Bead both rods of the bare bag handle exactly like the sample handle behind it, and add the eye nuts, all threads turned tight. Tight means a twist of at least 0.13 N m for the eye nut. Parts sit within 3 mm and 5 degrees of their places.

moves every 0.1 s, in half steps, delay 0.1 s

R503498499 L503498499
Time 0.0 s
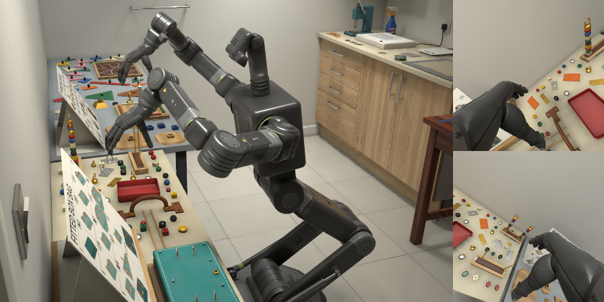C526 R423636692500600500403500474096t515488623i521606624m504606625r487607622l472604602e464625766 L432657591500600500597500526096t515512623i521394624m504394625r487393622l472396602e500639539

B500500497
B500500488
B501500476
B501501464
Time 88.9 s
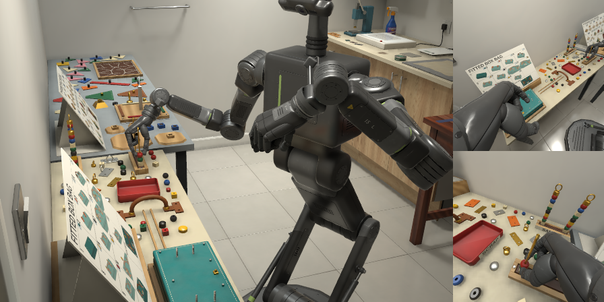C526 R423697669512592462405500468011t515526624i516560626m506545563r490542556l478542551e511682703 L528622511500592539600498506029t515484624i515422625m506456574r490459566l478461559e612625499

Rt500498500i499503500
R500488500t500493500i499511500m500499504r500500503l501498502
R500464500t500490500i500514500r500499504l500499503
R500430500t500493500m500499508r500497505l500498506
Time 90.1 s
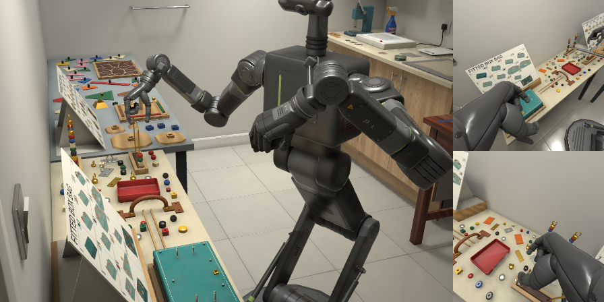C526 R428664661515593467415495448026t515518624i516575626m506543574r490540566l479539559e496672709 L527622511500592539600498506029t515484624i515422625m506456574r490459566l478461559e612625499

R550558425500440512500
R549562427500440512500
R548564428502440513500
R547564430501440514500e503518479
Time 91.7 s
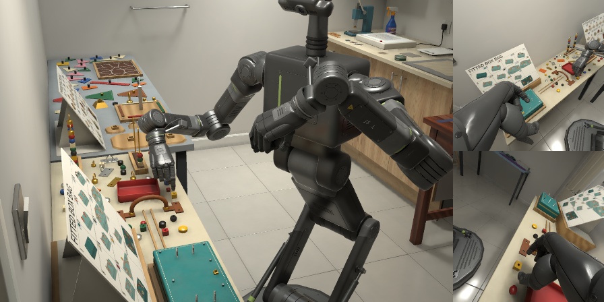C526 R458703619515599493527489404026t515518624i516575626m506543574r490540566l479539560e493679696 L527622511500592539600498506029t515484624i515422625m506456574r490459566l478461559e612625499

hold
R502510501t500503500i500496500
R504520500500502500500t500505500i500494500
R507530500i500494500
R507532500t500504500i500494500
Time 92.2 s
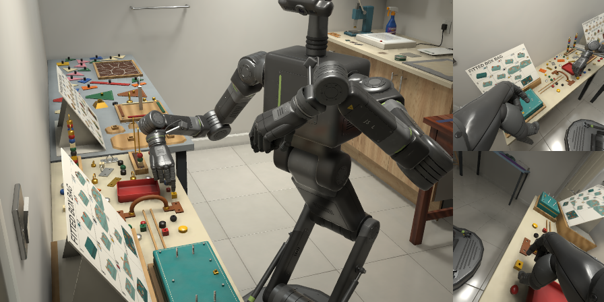C526 R458705619515599493526489404022t515520624i516572626m506543574r490540566l479539560e494680696 L527622511500592539600498506029t515484624i515422625m506456574r490459566l478461559e612625499

R507530500t500504500i500494500
R506520501t500504500i500494500
R504510500t500504500i500493500
Rt499504500i500493500
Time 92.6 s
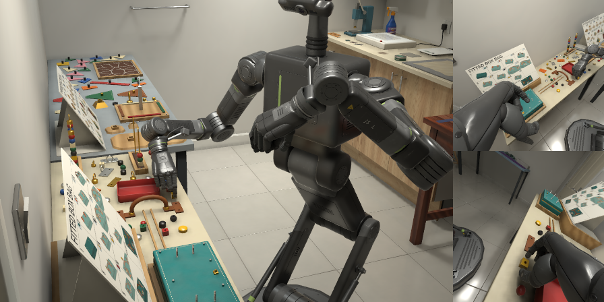C526 R459711619515599493526489404013t515526624i516564626m506543574r490540566l479539560e497681696 L528622511500592539600498506029t515484624i515422625m506456574r490459566l478461559e612625499

R500502500t499505500i500493500
R500502500t500505500i501493500
Rt501502499i501495498
R500498500t501507498i502490496m500500498r500500499l500500499
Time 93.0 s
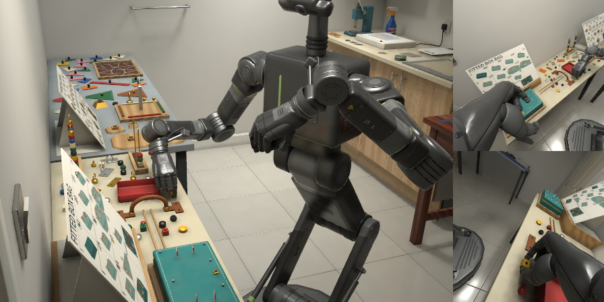C526 R459711619515599493526489404007t515529625i516559627m506543574r490540566l479539560e497681696 L528622511500592539600498506029t515484624i515422625m506456574r490459566l478461559e612625499

Rt501513496i502486494m500500497r500500497l501500497
R500492500t501516496i502486495m500500497
R495476501t501517495m500500497r500500497l501501497e493498496
R487454506m500500497r500500497l501500498e484494500
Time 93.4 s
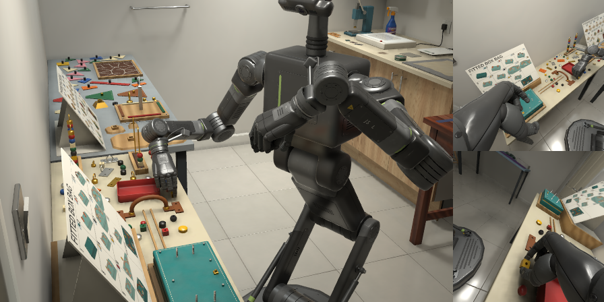C526 R459710619515599493526489404006t515529624i516556626m506544571r490540563l479539557e497681696 L527622511500592539600498506029t515484624i515422625m506456574r490459566l478461559e612625499

R480442519500502500500t502515496i503485495m500500497l500500498e475486507
R474436533500506500500i503485494m500500497r500500497l500500498e477480517
R470438545500520500500e495482525
R467438550500538500500m500500497r500501497l500501498
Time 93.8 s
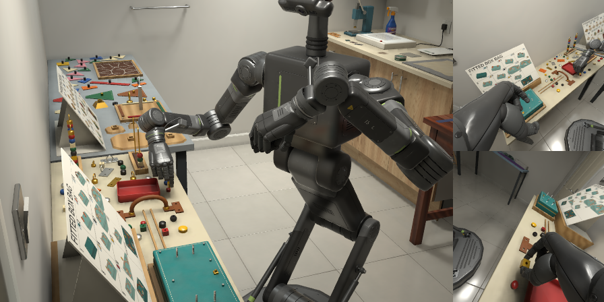C526 R455699623514599492523489403006t515529624i517557626m506544567r491540560l479540554e493678699 L527622511500592539600498506029t515484624i515422625m506456574r490459566l478461559e612625499

R465436556501552498500
R463432560501558498500m500500497l500501498
R462430561502560501500m500501498r499501498
R461430563502562501500
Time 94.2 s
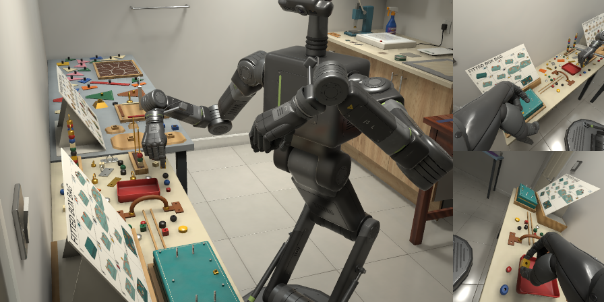C526 R448687634511599488488489401006t515529624i517557626m507544564r491541557l479541552e498676705 L527622511500592539600498506029t515484624i515422625m506456574r490459566l478461559e612625499

R461432563500562500500
R459434564500562500500t503515496m500501499r500502499l500501499e507496508
R458438566500560500500
R457440567502560501500
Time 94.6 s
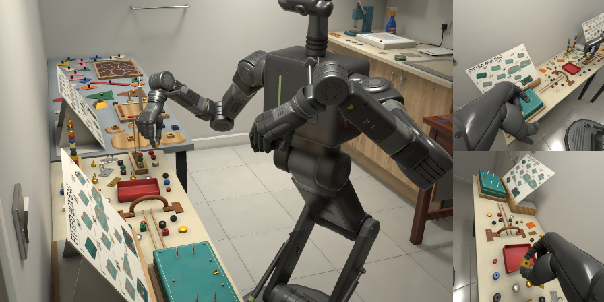C526 R440673647505599484449489415007t515529624i517557626m507545563r490542556l478542551e499675708 L528622511500592539600498506029t515484624i515422625m506456574r490459566l478461559e612625499

R454448573503560499500
R453458574501560498500
R452472576500558500500
R454486573500554500500
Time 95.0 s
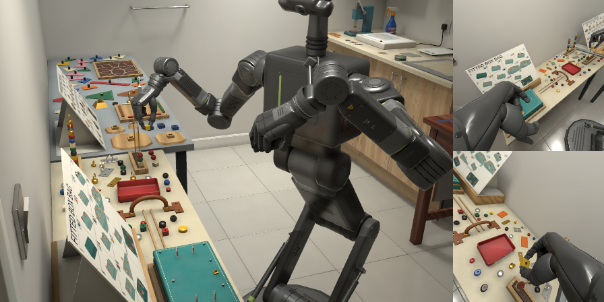C526 R430664661499599483419490443007t516529624i517556626m507546563r490543556l478542551e498673710 L528622511500592539600498506029t515484624i515422625m506456574r490459566l478461559e612625499

R463498560502544501500
R473504542502532501500
R486504520502518501500
R494500506
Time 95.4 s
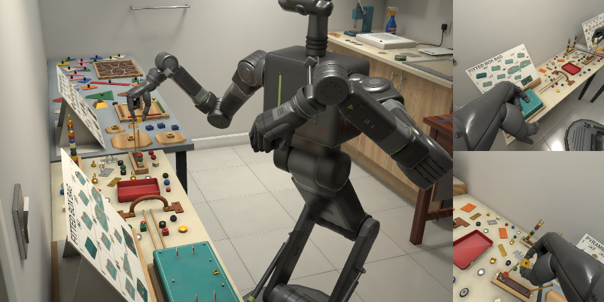C526 R423663672494599484407489466007t516529624i517556626m507546563r490543556l478542551e499673710 L527622511500592539600498506029t515484624i515422625m506456574r490459566l478461559e612625499

hold
hold
R502500492501502498500
R502502485502504497500
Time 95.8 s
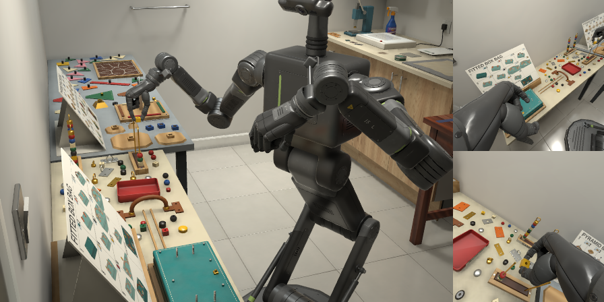C526 R423664673494599485406489469007t516529624i517556626m507546563r490543556l478542551e499673710 L527622511500592539600498506029t515484624i515422625m506456574r490459566l478461559e612625499

R502504480503506495500
R503504479502506497500
R503506483502506497500
R503506488
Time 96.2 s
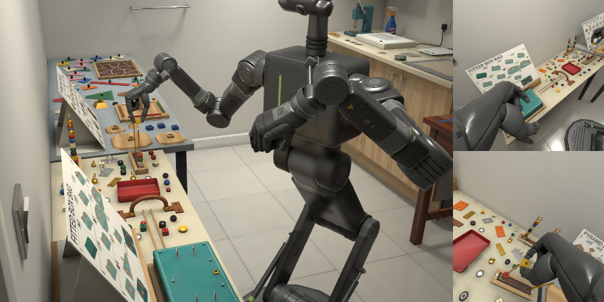C526 R423665670496599487404492472007t516529624i517556626m507546563r490543556l478542551e498672710 L527622511500592539600498506029t515484624i515422625m506456574r490459566l478461559e612625499

R501508494
R499512497t503515496i501486495
R500516500
R500516500
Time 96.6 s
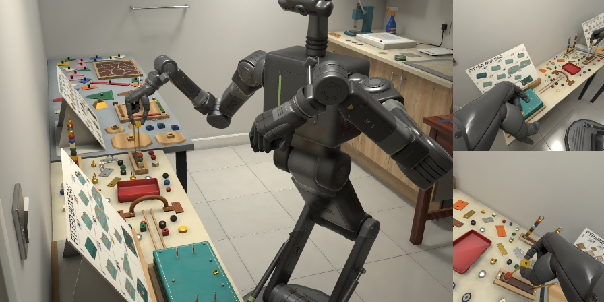C526 R423667668497599487404493473007t516529624i516557626m507546563r490543556l478542551e499673710 L527622511500592539600498506029t515484624i515422625m506456574r490459566l478461559e612625499

R500524500497500498500
R500534500489500496500
R500544504472498493500
R499550506459498490500
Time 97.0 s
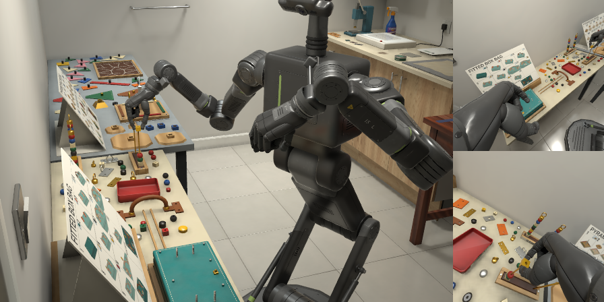C526 R423673668499598482404494473007t517529624i516557626m507546563r490543556l478542551e503677707 L527622511500592539600498506029t515484624i515422625m506456574r490459566l478461559e612625499

R499564506464498491500
R498574503476498493500
R500574500489498496500t500515496
R500564500
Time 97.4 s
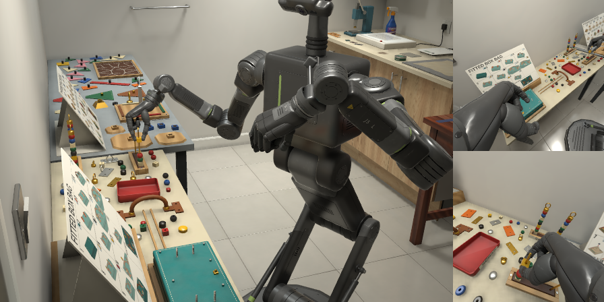C526 R423684669504592462404494473007t517529624i516557626m507546563r490543556l478542551e509682703 L528622511500592539600498506029t515484624i515422625m506456574r490459566l478461559e612625499

R501540498
hold
hold
hold
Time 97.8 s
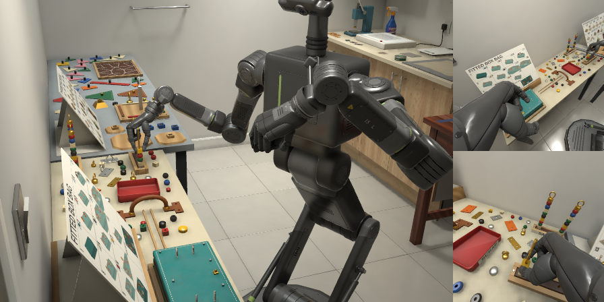C526 R423693669505592460404494473007t516530624i516557626m507546563r490543556l478542551e513684701 L528622511500592539600498506029t515484624i515422625m506456574r490459566l478461559e612625499

R500498500500494500500
R498496499499488502500
R498496499499488502500
hold
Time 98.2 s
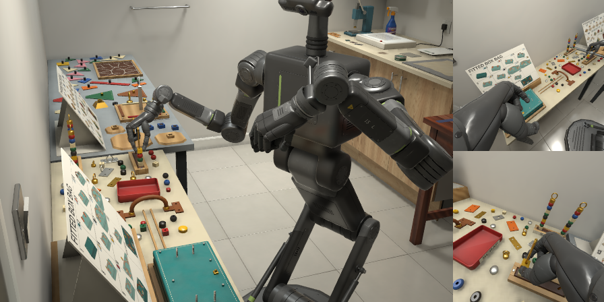C526 R423692669507592461406493467007t516530624i516557626m507546563r490543556l478542551e511683702 L528622511500592539600498506029t515484624i515422625m506456574r490459566l478461559e612625499

hold
Rt501511497i502489496
R501500498t500504499i500496499
Rt500499500i500501500
R501502498501500498500t500499500i500501500
Rt500498500i500502500
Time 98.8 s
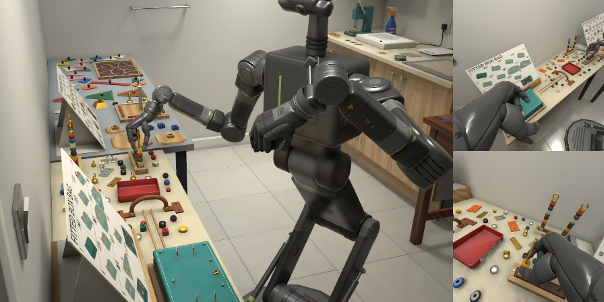C526 R423693669507592461406493467009t516528625i516559626m507546563r490543556l478542551e511683702 L528622511500592539600498506029t515484624i515422625m506456574r490459566l478461559e612625499

Rt500498500
R500498500t500495500i499507499m500500502r500499501l500499501
Rt500494500i499510499m500498506r500499502
Rt499497500m500499504r500498506l501498505
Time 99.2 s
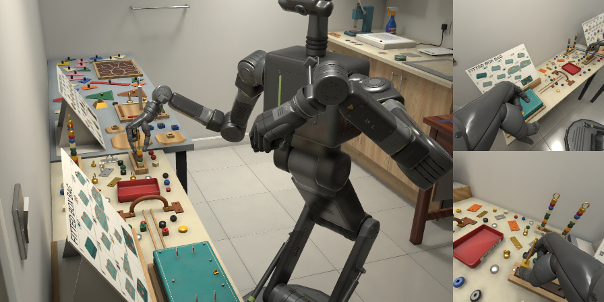C526 R423693669508592461406494467016t516524625i515565625m507545565r490542557l478541551e511683702 L528622511500592539600498506029t515484624i515422625m506456574r490459566l478461559e612625499

Rt500501500i500504500m500499506r500499504l501499504
Rt500502500m500501504r500497504l501499506
Rr500499505
R501500498m500500502l500499504
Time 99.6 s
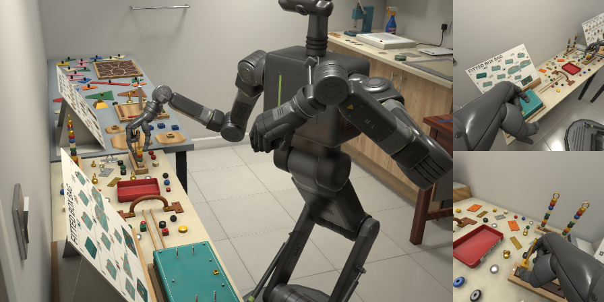C526 R423693669508592461406494467018t515524624i515569625m507545571r490539563l479540558e511683702 L528622511500592539600498506029t515484624i515422625m506456574r490459566l478461559e612625499

Rm500500502r500501503l500500502
R501502498l500500501
Rm499500502r500500501
hold
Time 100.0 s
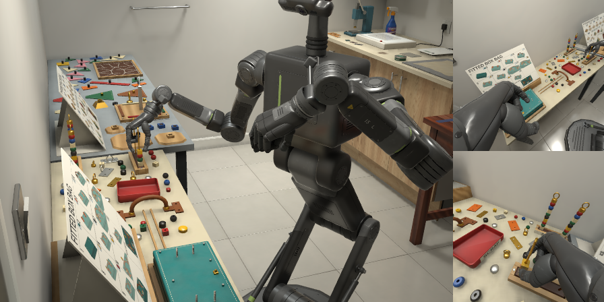C526 R423693669508592461406494467017t515524624i515569625m507544572r490540566l479539560e511683702 L528622511500592539600498506029t515484624i515422625m506456574r490459566l478461559e612625499

hold
R498496499500494500500t500503500i500497500m500499501
R499494497500490500500t500505500i500495500
R499496497500490500500t500505500
R501498498500492500500t500505500i500495500
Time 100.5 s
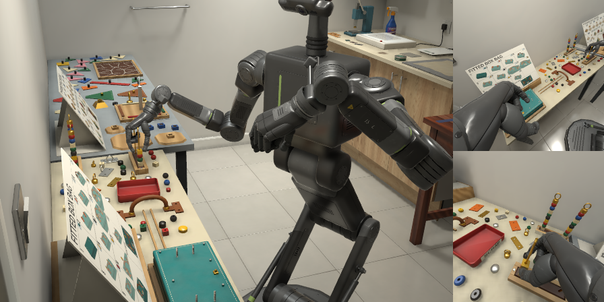C526 R423693668509592461407494464013t516527625i515567625m506543574r490540566l479539560e510683702 L528622511500592539600498506029t515484624i515422625m506456574r490459566l478461559e612625499

Rt499504500i500495500
R500498500500500500500t499504500i500495500
R500498500500508500500t499505500i500494500
R500498500500514500500t500503499i500497499
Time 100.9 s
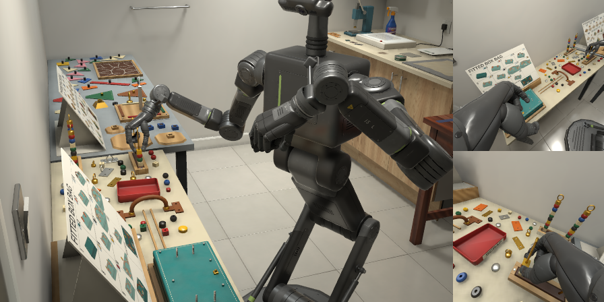C526 R423693668510592461408494461006t515531625i515562626m506543574r490540566l479539560e510682703 L528622511500592539600498506029t515484624i515422625m506456574r490459566l478461559e612625499

Rt501509497i501492497m500500498r500500498l500500498
Rt502514495i502487495m500500497r500500497
Rt502515495i502487495l501500497
Rt502515495i503486495m500500497r500500497
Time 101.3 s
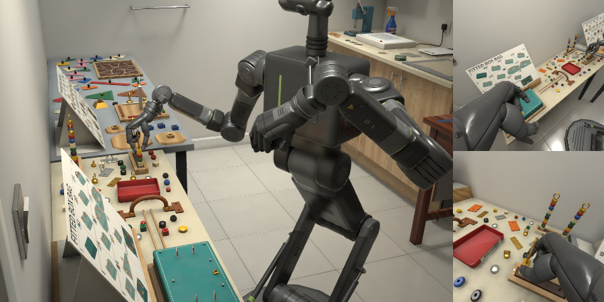C526 R423693669508592461406494466004t515532624i516560625m506543573r490540564l478539558e511683702 L528622511500592539600498506029t515484624i515422625m506456574r490459566l478461559e612625499

Ri502486495m500500497r500500497l501501498
Rt501507498i501493498m500500499r500500499l500500499
R501500498t500499500i499500500m500500502r500500502l500500501
R501502498i500501500m500500502r500500502
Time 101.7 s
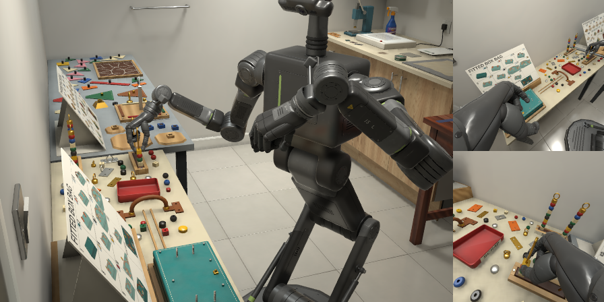C526 R423693669508592461406494466004t515532624i516560625m506544570r490540561l479540556e511683702 L528622511500592539600498506029t515484624i515422625m506456574r490459566l478461559e612625499

Rt500499500i500502500
R500502500500502500500t500498500i500502500
R500502500t500497500i500503500
R500492500t500491500i499509500m500500501r500500501l500500501
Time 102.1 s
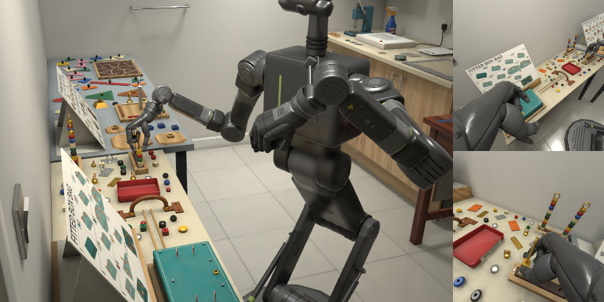C526 R423693669508592461406494467008t515530624i516562625m506544572r491540563l479540557e511683702 L528622511500592539600498506029t515484624i515422625m506456574r490459566l478461559e612625499

R501470498t500487500i499514500m500500502r500500502l500500502
R500440500
R498412499t500494500r500500502e461480515
R498396499i500502500m500500501
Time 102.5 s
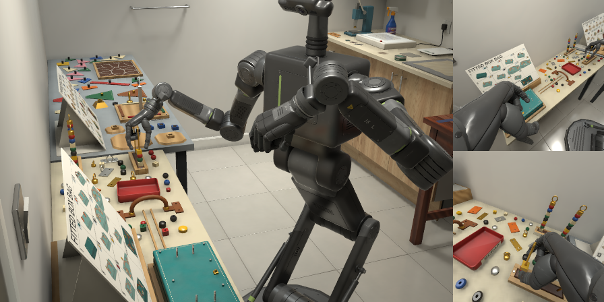C526 R423688669508592461406494467026t515518624i515575625m506544573r491540565l479540559e510682703 L528622511500592539600498506029t515484624i515422625m506456574r490459566l478461559e612625499

R499390497
R501400498l500499501
R501420498
R500450500
